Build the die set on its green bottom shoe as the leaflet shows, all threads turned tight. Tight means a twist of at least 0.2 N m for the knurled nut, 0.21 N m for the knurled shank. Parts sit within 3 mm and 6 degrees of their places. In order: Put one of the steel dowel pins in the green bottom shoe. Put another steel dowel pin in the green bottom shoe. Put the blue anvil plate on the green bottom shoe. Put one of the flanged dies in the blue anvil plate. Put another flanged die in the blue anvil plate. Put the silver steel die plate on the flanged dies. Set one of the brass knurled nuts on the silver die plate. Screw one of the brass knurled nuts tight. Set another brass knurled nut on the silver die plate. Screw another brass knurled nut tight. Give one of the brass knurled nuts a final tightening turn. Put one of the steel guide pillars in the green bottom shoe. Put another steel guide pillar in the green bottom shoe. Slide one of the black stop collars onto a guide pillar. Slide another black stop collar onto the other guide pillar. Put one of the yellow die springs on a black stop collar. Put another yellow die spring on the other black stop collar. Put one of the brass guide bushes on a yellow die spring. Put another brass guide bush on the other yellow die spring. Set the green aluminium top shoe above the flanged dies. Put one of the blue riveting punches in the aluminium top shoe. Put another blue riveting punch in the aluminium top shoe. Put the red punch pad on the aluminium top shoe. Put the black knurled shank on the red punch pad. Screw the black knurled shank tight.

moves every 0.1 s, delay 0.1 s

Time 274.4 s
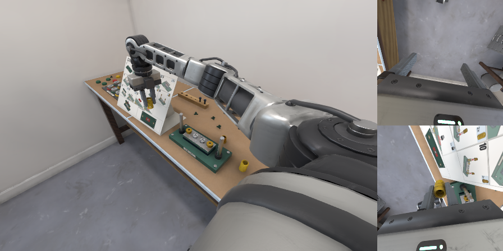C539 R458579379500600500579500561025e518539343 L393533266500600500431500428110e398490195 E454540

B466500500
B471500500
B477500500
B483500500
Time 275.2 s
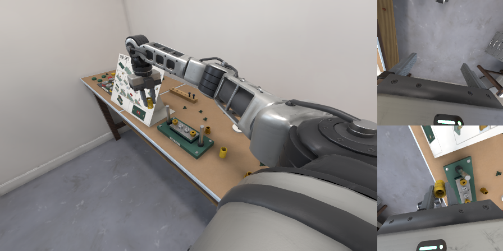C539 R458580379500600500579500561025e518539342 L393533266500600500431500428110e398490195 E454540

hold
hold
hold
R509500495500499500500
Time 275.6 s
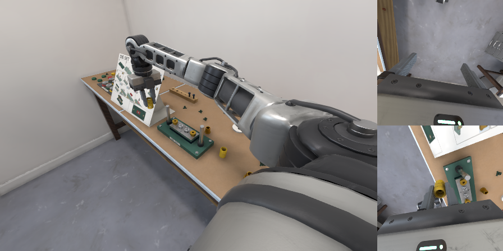C539 R458580379500600500579500561025e518539342 L393533266500600500431500428110e398490195 E454540

R520500490500498500500
R532501484500498500500
R540501480499497500500
R544501478499497500500
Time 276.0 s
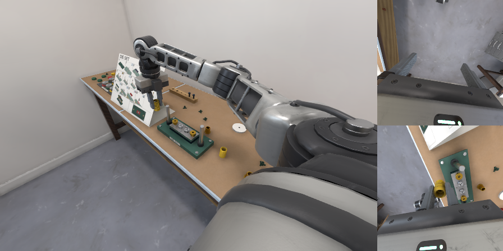C539 R468580374500600500577500563025e529541344 L394533266500600500431500428110e398490195 E454540

R545500477499497500500
R546500477499497500500
R546501477499497499500
R545501477500497499500
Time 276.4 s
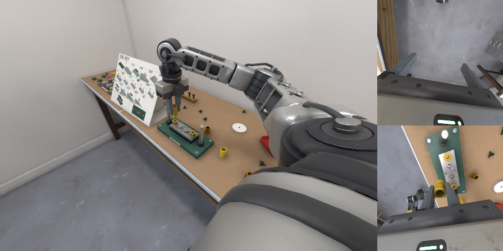C539 R490580363500600500574500567025e557542341 L393533266500600500431500428110e398490195 E454540

R545501477500497500500
R544500477499497500500
R542500479499497500500
R533501483
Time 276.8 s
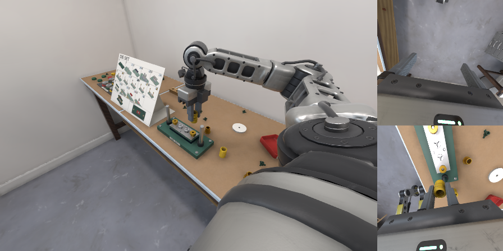C539 R507581355500600500571500570025e572538335 L393533266500600500431500428110e398490195 E454540

R523500488499498500500
R511500494
hold
hold
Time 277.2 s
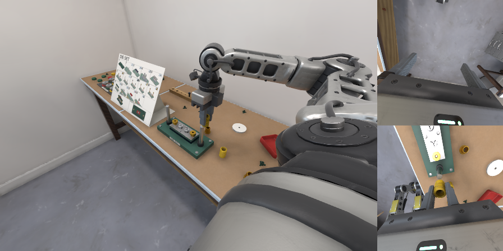C539 R515581351500600499570501572025e583533328 L393533266500600500431500428110e398490195 E454540

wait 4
R500500501
hold
hold
hold
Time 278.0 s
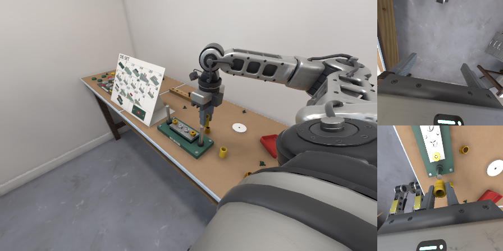C539 R515581351500600499570501572025e583533328 L394533266500600500431500428110e398490195 E454540

R497501504
R493502507
R493503506
R496505504
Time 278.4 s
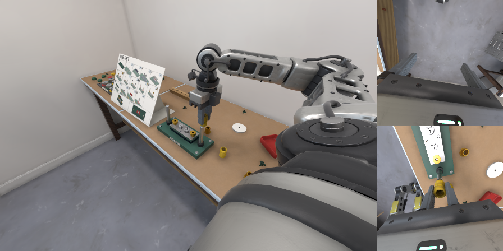C539 R513582353500600499570501572025e581534330 L394533266500600500431500428110e398490195 E454540

R499506502
R500506501
R500506500
R500506500
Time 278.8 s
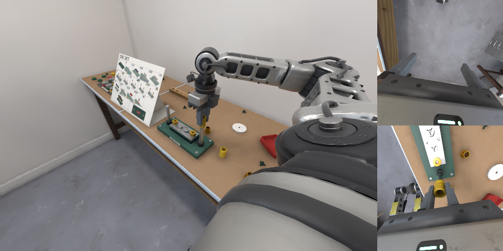C539 R512584354500600499570501572025e580535330 L394533266500600500431500428110e398490195 E454540

R500504500
hold
hold
hold
R500509500
